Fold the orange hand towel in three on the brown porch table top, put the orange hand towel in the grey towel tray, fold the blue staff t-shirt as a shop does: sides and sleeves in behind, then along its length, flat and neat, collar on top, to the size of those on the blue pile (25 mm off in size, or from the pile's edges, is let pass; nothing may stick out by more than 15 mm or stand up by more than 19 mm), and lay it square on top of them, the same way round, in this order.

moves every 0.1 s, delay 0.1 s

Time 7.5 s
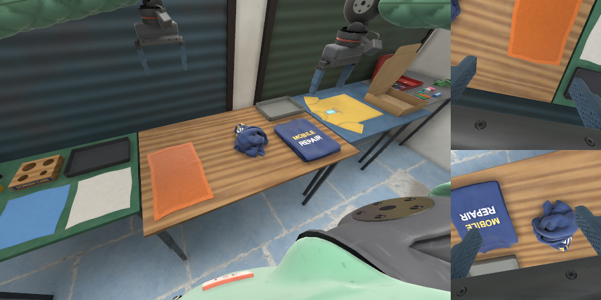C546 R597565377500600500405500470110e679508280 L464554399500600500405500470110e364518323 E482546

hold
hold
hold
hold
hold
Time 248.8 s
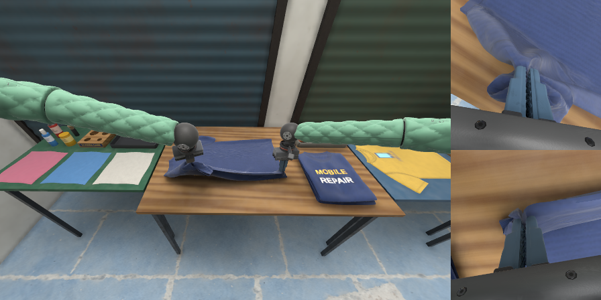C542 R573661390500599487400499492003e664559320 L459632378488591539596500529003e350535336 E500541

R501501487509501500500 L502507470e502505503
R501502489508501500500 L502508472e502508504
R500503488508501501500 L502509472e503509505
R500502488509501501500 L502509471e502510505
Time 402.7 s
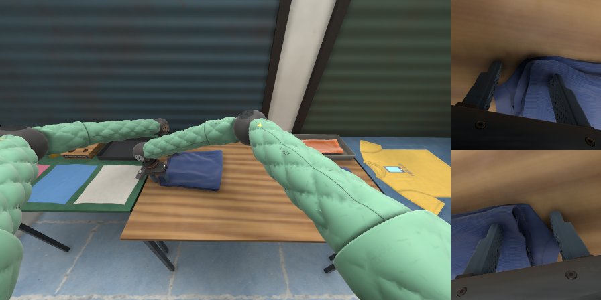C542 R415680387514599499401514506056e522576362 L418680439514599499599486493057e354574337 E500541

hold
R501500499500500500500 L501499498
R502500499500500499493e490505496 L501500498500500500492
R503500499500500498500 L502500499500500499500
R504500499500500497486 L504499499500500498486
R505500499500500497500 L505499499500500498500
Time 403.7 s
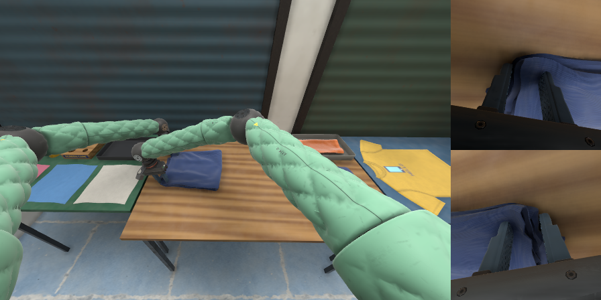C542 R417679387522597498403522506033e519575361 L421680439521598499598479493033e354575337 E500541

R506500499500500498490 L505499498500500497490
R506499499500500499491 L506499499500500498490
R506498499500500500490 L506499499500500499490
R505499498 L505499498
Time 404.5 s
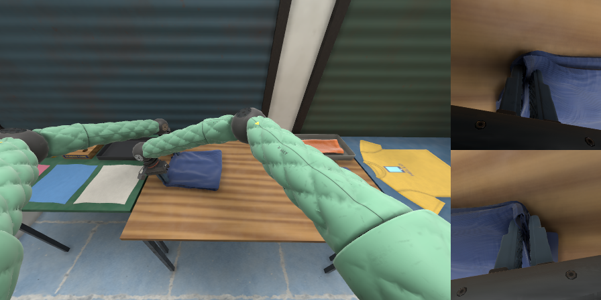C542 R421679387524597498403524506010e521574362 L424679439524597498597475493010e354576337 E500541

hold
R502500499500501500496
L502499499500500500495
L502499499500500500495
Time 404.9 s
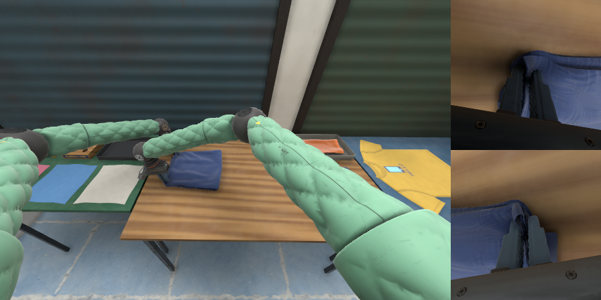C542 R421679387525597498403525506008e521574362 L424679439524597498597476493010e354576337 E500541

L502500499500500501495
L501500499
hold
hold
hold
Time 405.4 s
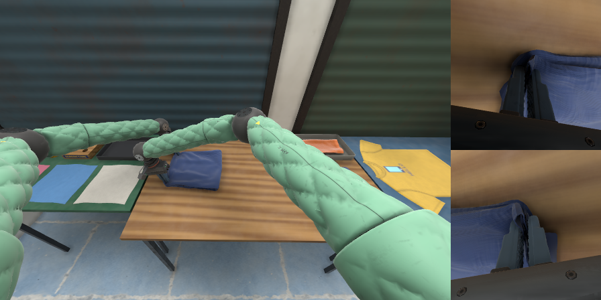C542 R421679387525597498403525506008e521574362 L424679439524597498597476493006e354576337 E500541

R502496498 L501495499
R502491498e497499498 L502490499
R503487499e498496499 L503487499
R503486499 L503485499500500500490
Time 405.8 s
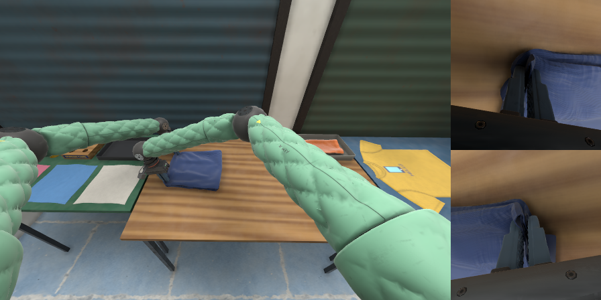C542 R421677387524597498403525506007e522573362 L425677439524597498597476493005e354576336 E500541

R503486498 L502485499
R502486499 L502486499
R502491499 L502491498
hold
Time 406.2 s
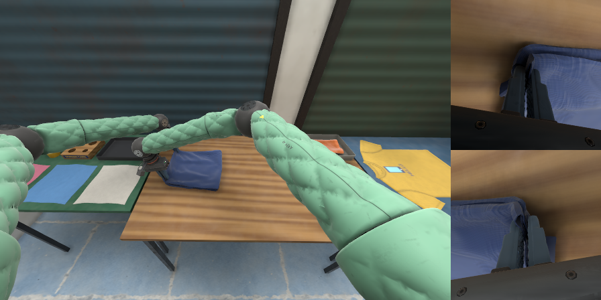C542 R422672387524597498403524506007e524569363 L425672439524597498597476493005e353573336 E500541

hold
hold
hold
L501498499
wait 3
L500503499
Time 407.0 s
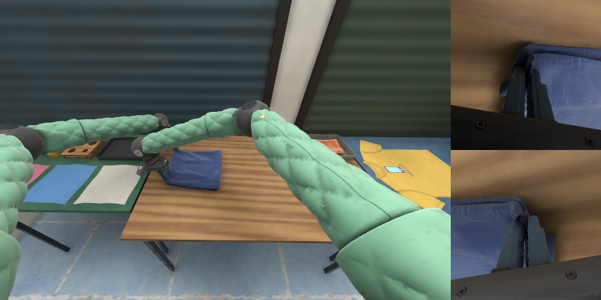C542 R422672387524597498403524506007e524568363 L425672439524597498597476493005e353573336 E500541

L500508499
L499511499
L499510499e510510507
L500510499
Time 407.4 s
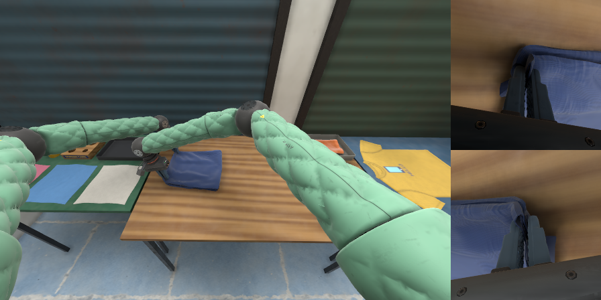C542 R422672387524597498403524506007e524568363 L425675439524597498597476494005e353575336 E500541

L500508499500500500510
L499506498500500500507
L499503499501499501517
L497503499501499504500
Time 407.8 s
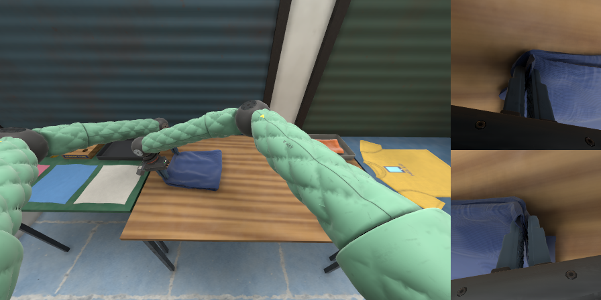C542 R422671387524597498403524506007e524568363 L424679439524597498597476493012e354576336 E500541

L496500500500500506515
L496499500500500506500
L496498499501500506511
L495498498501500505500
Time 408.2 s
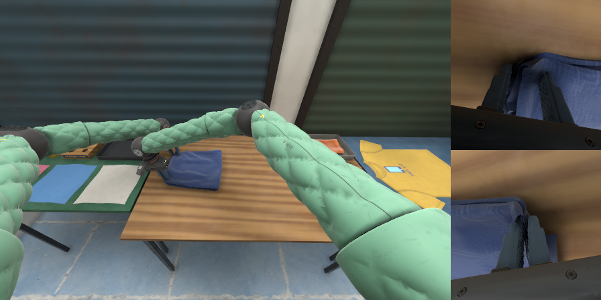C542 R422671387524597498403524506007e524568363 L422680439517599499598483494043e355574337 E500541

L494499499500500504510
L494499499500500504500
L496498499500500503508
L496498500500500502500
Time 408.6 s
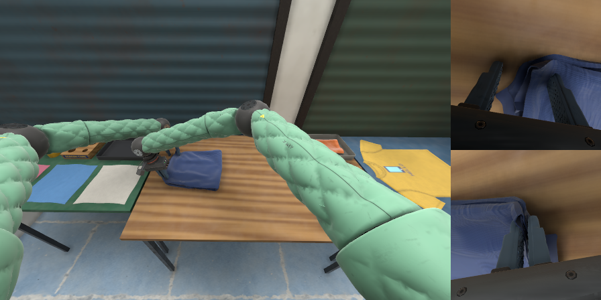C542 R422671387524597498403524506007e524568363 L419680439511599499599489494062e355573338 E500541

L496498500500500502500
hold
hold
hold
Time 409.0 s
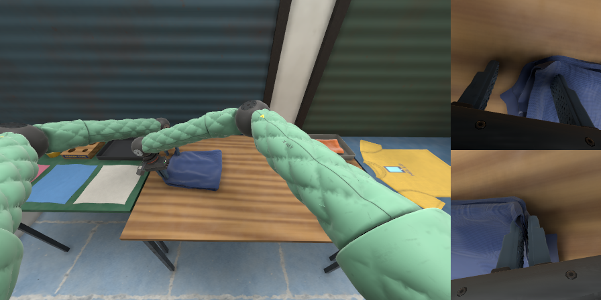C542 R422671387524597498403524506007e524568363 L418680439509600499599491494062e355573338 E500541

hold
L501497499
L501495499
L504496498e508503505
L506498496500500499497e508504506
L506499497500500498500
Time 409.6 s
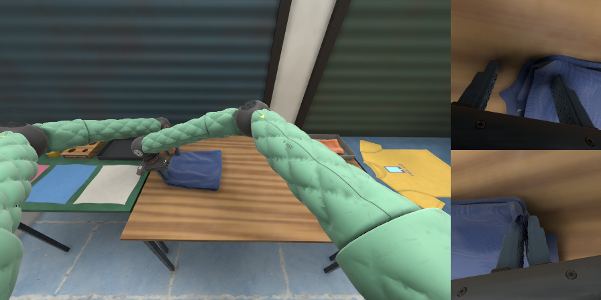C542 R422672387524597498403524506007e524569363 L419679439509600499599491494062e355572338 E500541

L503501498500500498496
L502501499
L502502498500500499493
L504500499500500498500
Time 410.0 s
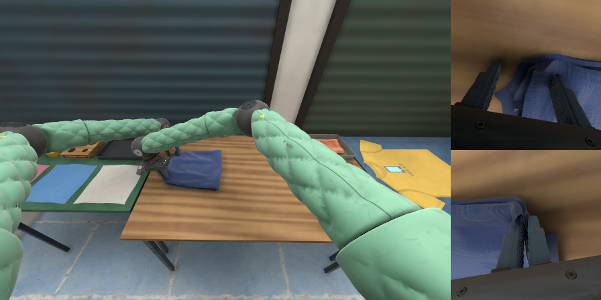C542 R422671387524597498403524506007e524568363 L420680439512599499599488494051e355572338 E500541

L504499499500500498493
L505499498500500498500
L505499499500500498493
L505499499500500497500
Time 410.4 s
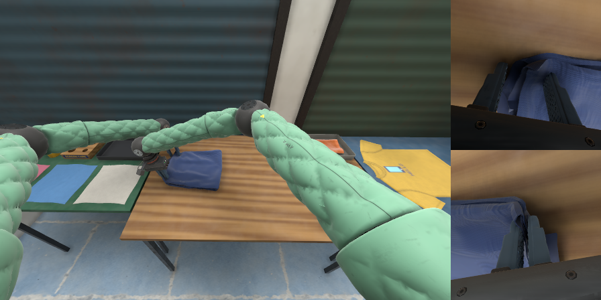C542 R422671387524597498403524506007e524568363 L421680439516599499599484494037e354574337 E500541

L504499498500500497492
L504499498500500497500
L505499498500500496494
L505499499500500495500
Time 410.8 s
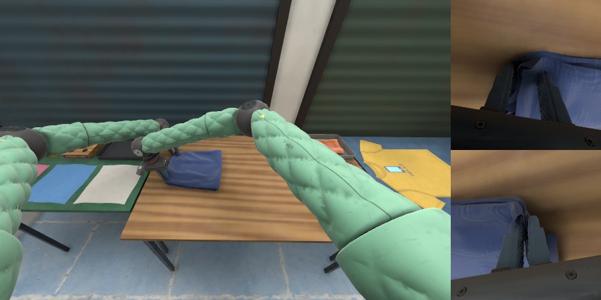C542 R422671387524597498403524506007e524568363 L423680438521598499598479494024e354575337 E500541

L504500499500500495495
L504499499500500495500
L504499499499500494496
L503500498499500493500
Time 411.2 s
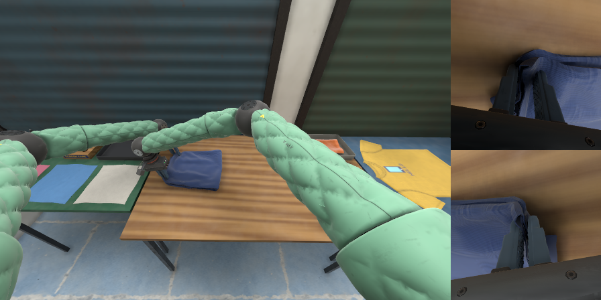C542 R422671387524597498403524506007e524568363 L424680438529596498596471494016e353577335 E500541

L503499498500500492495
L503499498500500491500e504515500
L504500499499500491495
L504499499500500494500
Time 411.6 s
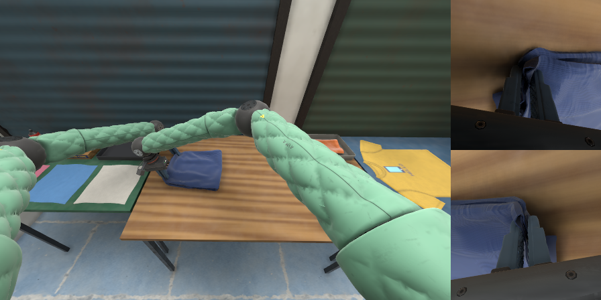C542 R422671387524597498403524506007e524568363 L425679438542591497591458495007e351582333 E500541

hold
hold
L503500499
hold
hold
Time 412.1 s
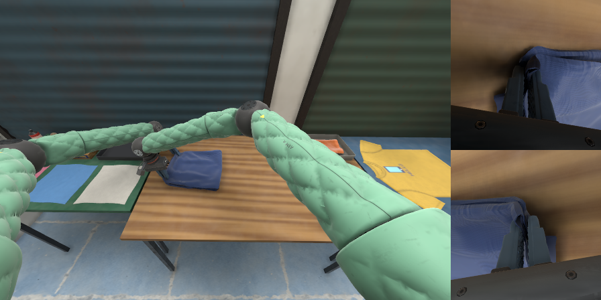C542 R422671387524597498403524506007e524568363 L426680438544590498590456494007e351583332 E500541

hold
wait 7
R502496499500499498500 L503489499500500504500
R503494498500499496500 L504478499500500508500
R503492498500500496500 L505473499500500509500e509483512
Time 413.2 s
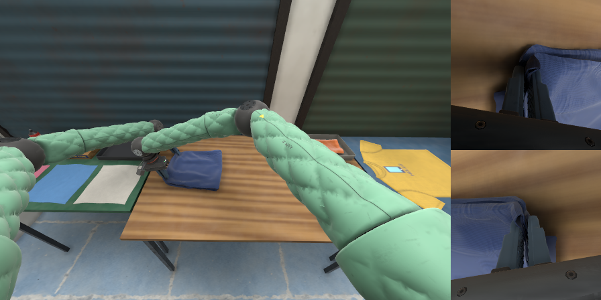C542 R423671387526596498404526506007e523568363 L426677438540592498591460495007e351581332 E500541

R505491498500500496500 L506474498501501509500e510482513
R510487498500500498500 L510475499501501506500
R514482498500500501500 L514478499500500504500
R517479499e515489504 L516480498
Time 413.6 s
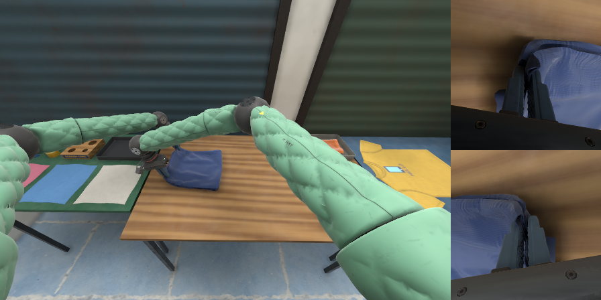C542 R426665386530596498405530506007e526564364 L430665438529596498595471494007e352571335 E500541

R517480498500500502500 L517480498500500502500
R516480498500500502500 L516481498500500503500
R516480498500500502500 L516481497
R516480498500500502500 L515481498500500502500
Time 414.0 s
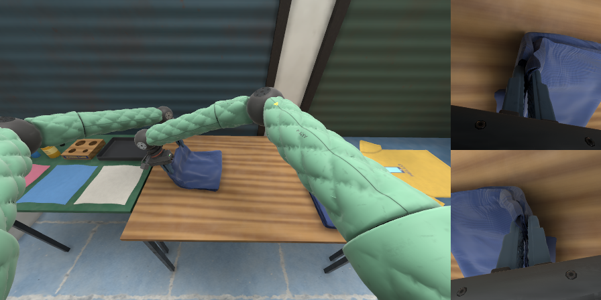C542 R433658386526596498404526506007e535558366 L437658437526596498596474494007e354567338 E500541

R517481498500501502500 L516481498500500502500
R517481498500500502500 L517481498500500503500
R517481498500500502500e516493502 L516481498
R517482498500500502500e517491502 L516482498501500502500e513493512
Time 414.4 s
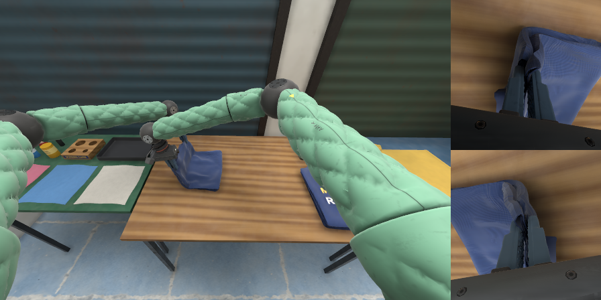C542 R439651385523597498403524506007e543554367 L443652437523597498597477494007e356564339 E500541

R516482498500500502500 L516482497501500503500
R516481498500500502500 L517480498
R516482497500500502500 L516482498500500502500
R517481498500500502500 L516481498500500503500
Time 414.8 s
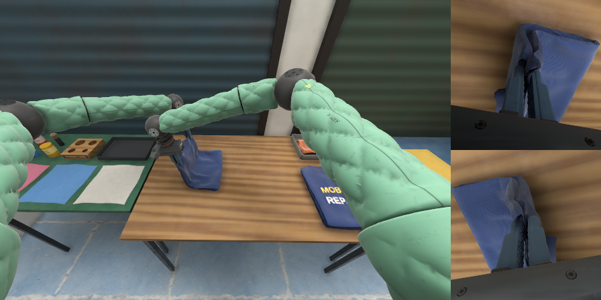C542 R447642385520598499402520506007e555546368 L450643436520598499598480494007e359557343 E500541

R516483498499500502500 L515483498
R510489498 L510489498500500501500
hold
R500498499 L500498499
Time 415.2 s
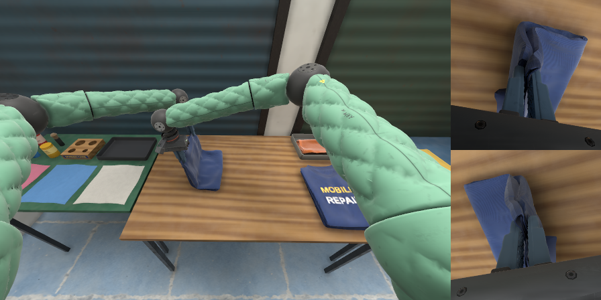C542 R450638385518598498402518506007e560544368 L454638436517598499598483494007e361555344 E500541

hold
hold
R502498499501500501500
hold
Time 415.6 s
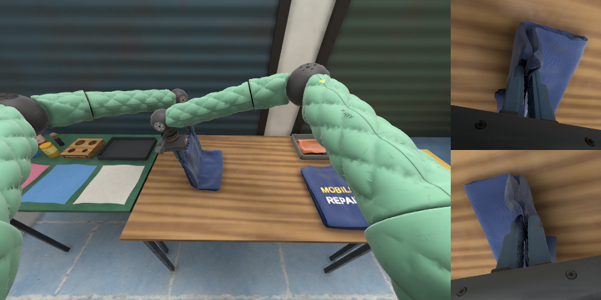C542 R451638385518598498402518506007e560544368 L454639436518598499598482494007e361555344 E500541

hold
hold
hold
hold
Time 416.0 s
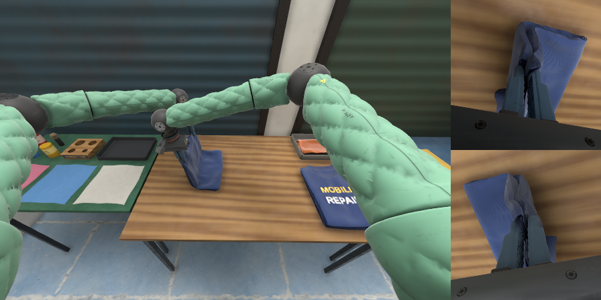C542 R450637385517598499402517506007e560544368 L454638436518598499598482494007e361555344 E500541

hold
hold
hold
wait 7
R508491498500500501500 L508491498500500501500
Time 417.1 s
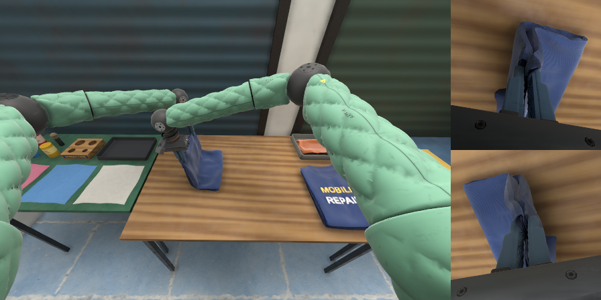C542 R451638385517598499402517506007e560544368 L454638436518598499598482494007e361555344 E500541

R514484498500500502500e514494499 L514484498500500502500e515494512
R517481498500500502500 L517480498500500503500
R518481498500500502500 L517480497500500503500
R516481497500500502500 L517481497500500503500
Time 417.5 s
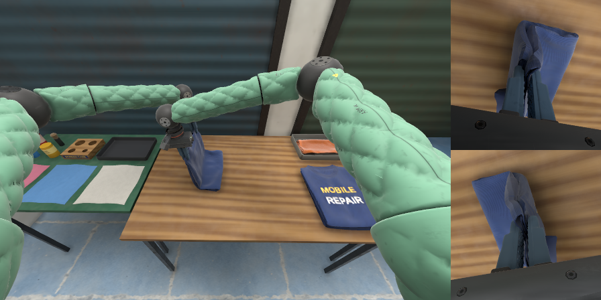C542 R457631384514599499401514506007e569539367 L460631436514599499599486493007e365550347 E500541

R515482498500500502500 L515482498
R516482498500500502500 L515482499500500502500
R517482498500500502500 L516482498501500502500
R517481498500500503500 L517481498501500503500e520491511
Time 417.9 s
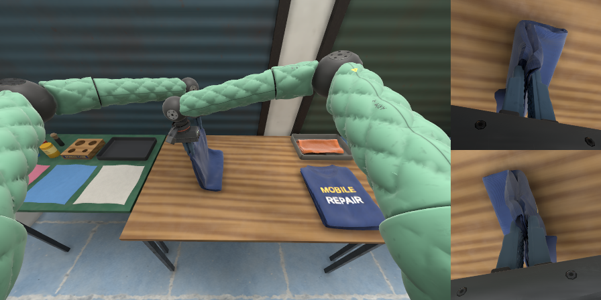C542 R463624384512599499401512506007e576536366 L466625435511599499599489494007e368548349 E500541

R517481498 L517481498500500503500
R516482498500501502500e516497497 L517481498500500502500
R514483497500500502500e514496497 L514483497500500502500
R514483498500500502500e516496496 L514482498500500502500
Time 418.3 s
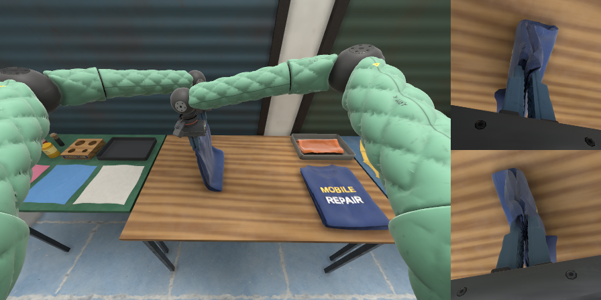C542 R469617383508600499401508507007e585533364 L472618435508600499599492494007e373542351 E500541

R514483498 L514483498
R515482498500500501500 L515482498500500502500
R515483498500500502500 L515483498
R516483498500500502500 L516484498501500502500
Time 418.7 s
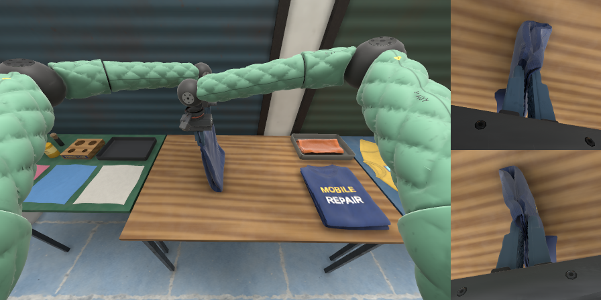C542 R475610383506600500400506506007e593528361 L478611434505600499600495494007e378538353 E500541

R515483498500500502500 L515483498501500502500
R513482498500500502500 L513481497500500502500
R510482498 L511481498e519494508
R509482498500500501500 L510482498500500501500
